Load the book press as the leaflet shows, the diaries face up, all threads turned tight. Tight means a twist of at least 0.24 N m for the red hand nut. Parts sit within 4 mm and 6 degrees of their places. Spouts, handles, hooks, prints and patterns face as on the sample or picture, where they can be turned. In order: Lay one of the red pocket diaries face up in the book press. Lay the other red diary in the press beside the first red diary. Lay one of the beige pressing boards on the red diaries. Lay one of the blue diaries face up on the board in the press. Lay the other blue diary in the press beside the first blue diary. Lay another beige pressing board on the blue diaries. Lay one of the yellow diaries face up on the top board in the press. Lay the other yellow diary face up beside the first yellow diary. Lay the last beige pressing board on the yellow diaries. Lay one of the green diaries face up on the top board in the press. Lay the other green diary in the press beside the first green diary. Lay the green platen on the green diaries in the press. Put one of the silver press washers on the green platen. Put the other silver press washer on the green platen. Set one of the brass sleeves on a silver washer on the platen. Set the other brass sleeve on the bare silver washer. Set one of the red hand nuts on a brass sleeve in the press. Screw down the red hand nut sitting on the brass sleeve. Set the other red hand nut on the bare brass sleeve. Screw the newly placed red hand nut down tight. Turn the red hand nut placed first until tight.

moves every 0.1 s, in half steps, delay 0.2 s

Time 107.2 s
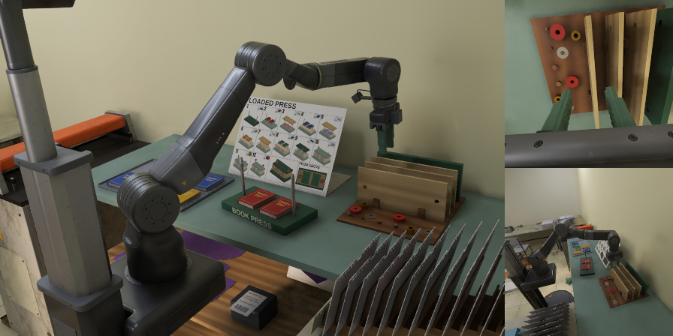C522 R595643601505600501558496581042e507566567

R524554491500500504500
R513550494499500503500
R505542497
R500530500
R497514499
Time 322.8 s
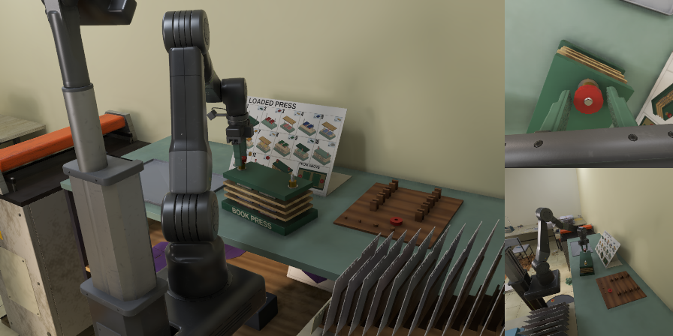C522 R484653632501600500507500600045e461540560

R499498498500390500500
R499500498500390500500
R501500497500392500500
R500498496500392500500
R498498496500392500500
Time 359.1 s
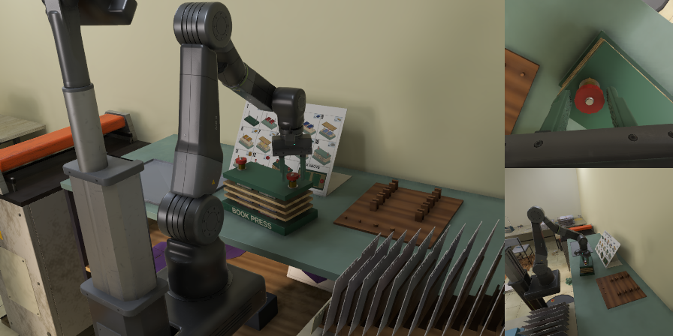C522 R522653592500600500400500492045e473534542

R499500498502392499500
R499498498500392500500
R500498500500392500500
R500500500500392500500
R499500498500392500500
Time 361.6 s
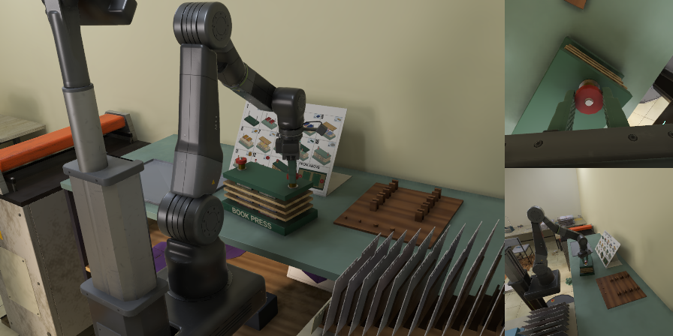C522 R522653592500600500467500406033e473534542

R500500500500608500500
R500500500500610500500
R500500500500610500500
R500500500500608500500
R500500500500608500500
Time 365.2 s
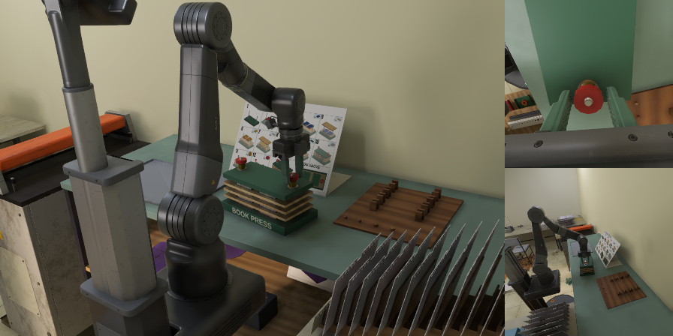C522 R522653592500600499564500576045e473534542

R499498498500392500500
R499500498500392500500
R499500498500392500500
R500500500500392500500
R500498500500392500500
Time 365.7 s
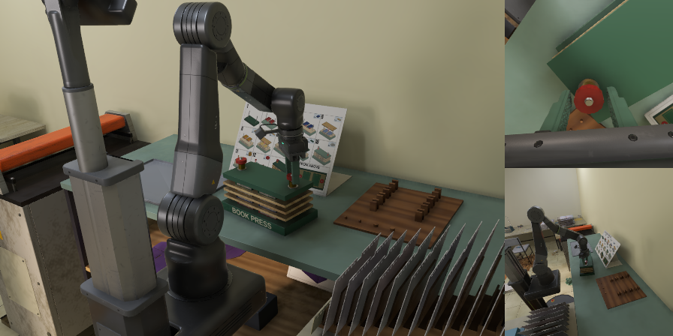C522 R522653592501600500467500594045e473534542

R499498498500392500500
R497500499500392500500
R497500499500390500500
R499500498500390500500
R499498498500392500500
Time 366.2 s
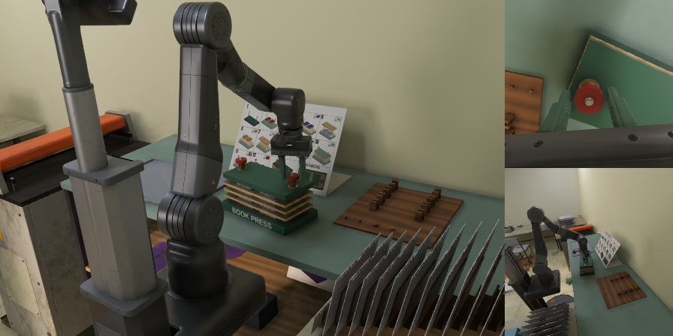C522 R522653592500600501400500509045e473534542

R500498500500392500500
R500500500499392498500
R499500498499392498500
R499498498500392500500
R499498498500392500500
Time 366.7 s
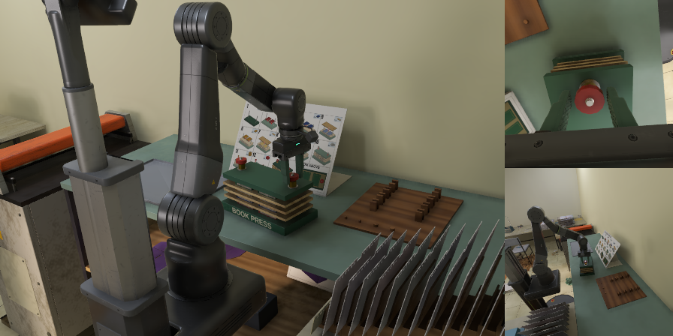C522 R522653592500600500441500419045e473534542

R499500498500392500500
R497500499500394500500
R500500500500408500500
R500498500500428500500
R499498498500460500500
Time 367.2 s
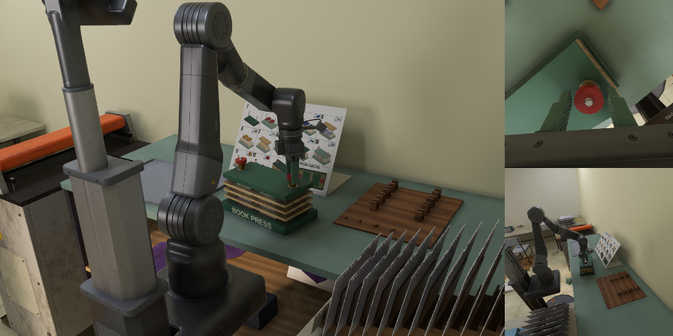C522 R522653592500600500534500406045e473534542

hold
R499500498500498500500
R500500500500500500460
R500500500500500500460
R499498498500500500460
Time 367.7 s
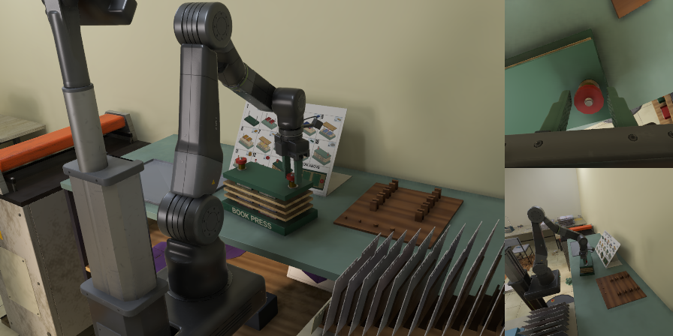C522 R522653592500600500551500414045e473534542

R499498498502500499467
R499498498502506499500
R497498499500530500500
R497498499500558500500
R497498499500584500500
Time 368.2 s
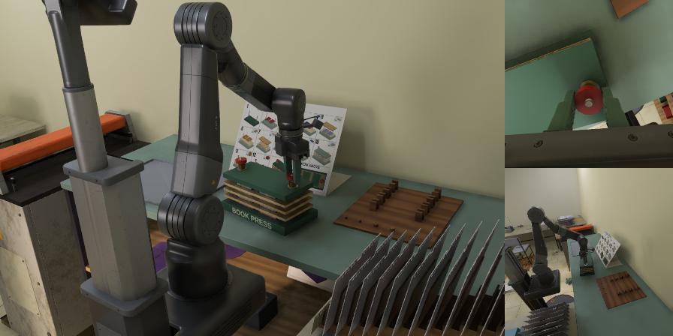C522 R522653592500600500542500409033e473534542

R497498499500600500500
R497498499500606500500
R497498499500610500500
R498498501500610500500
R498498501500608500500
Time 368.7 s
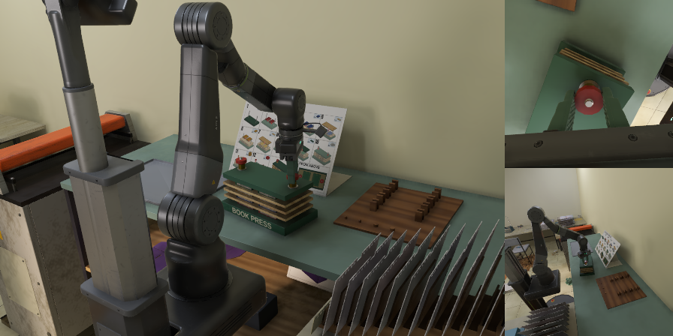C522 R522654592500600500453500411033e473534542

R498498501502608499500
R498498501502610499500
R498498501500610500500
R500498500500608500500
R500498500502608499500
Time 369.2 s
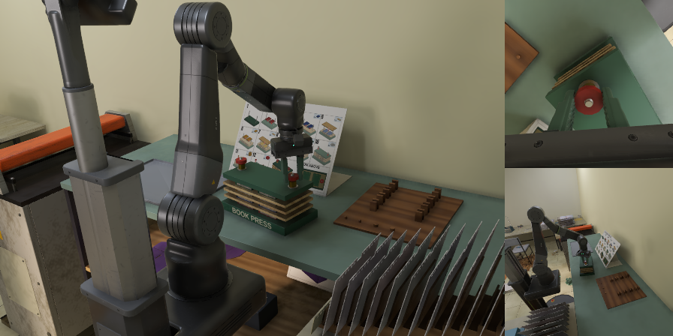C522 R522654592500600500401500485033e473534542

R500498500500608500500
R500498500500608500500
R500498500502608499500
R500498500500608500500
R500498500500608500500
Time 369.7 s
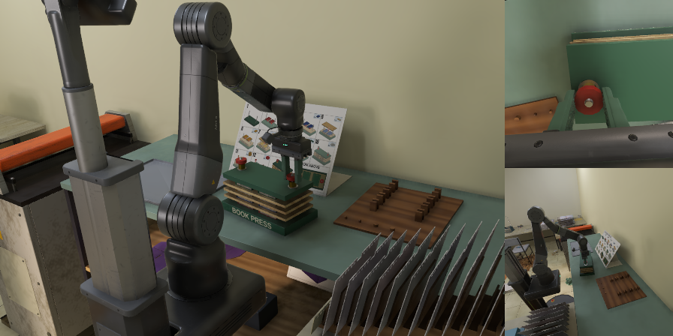C522 R522654592500600500444500583033e473534542

R502498499499608498500
R502498499499610498500
R502498499500610500500
R502498499500608500500
R502498499499608498500
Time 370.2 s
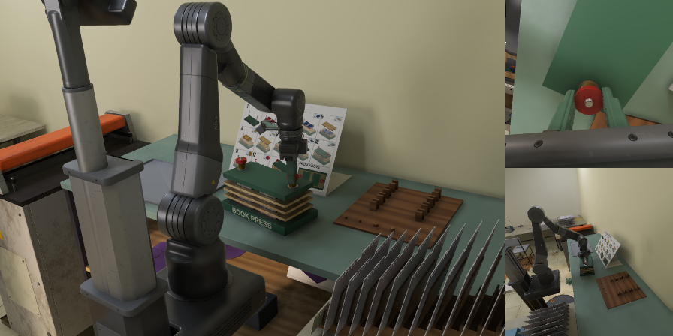C522 R522654592500600500534500594033e473534542

R501498497500608500500
R501498497500608500500
R501498497500606500500
R499498498500592500500
R499498498500572500512
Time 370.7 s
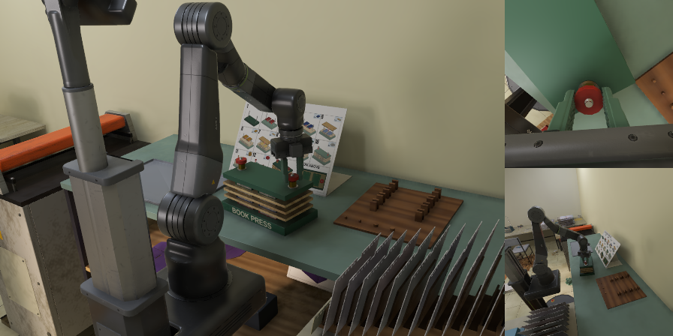C522 R522654592500600500600500510033e473534542

R499498498500542500500
hold
hold
hold
R499500498
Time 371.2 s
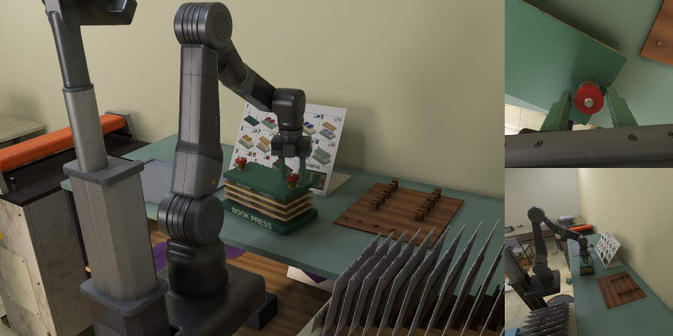C522 R522654592500600500597500476045e473534542

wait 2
R499500498500470500500
R499500498500438500500
R500498500500416500500
R500498500500400500500
R499498498500392500500
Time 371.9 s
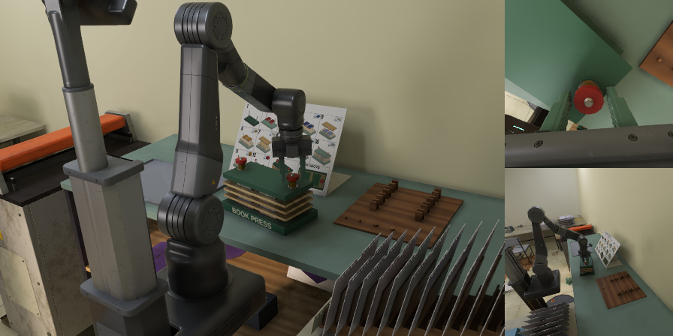C522 R522654592500600500599500516045e473534542

R499500498500392500500
R499500498500392500500
R499500498500392500500
R499498498500392500500
R500498500500392500500
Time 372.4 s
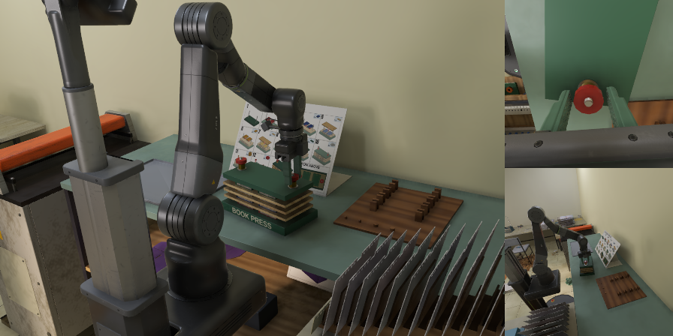C522 R522654592500600500537500593045e473534542

R500498500500392500500
R499500498500392500500
R499500498500392500500
R497500499500392500500
R497498499500392500500
